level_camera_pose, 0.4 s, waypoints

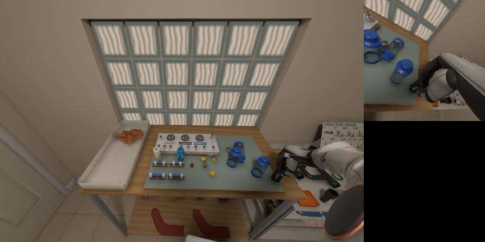R 508 574 383, 1 100 1, 37 -1 93, 33, tips 22 40 176, 33 94 178, 9 94 178, -14 58 83, -30 58 75. Base. Camera 697, 0 58 81, 100 0 0
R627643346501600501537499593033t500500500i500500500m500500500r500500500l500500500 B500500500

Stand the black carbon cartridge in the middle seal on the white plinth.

R627621346500600501537499593018t501513497i499494498m499494497r499503496l500501497
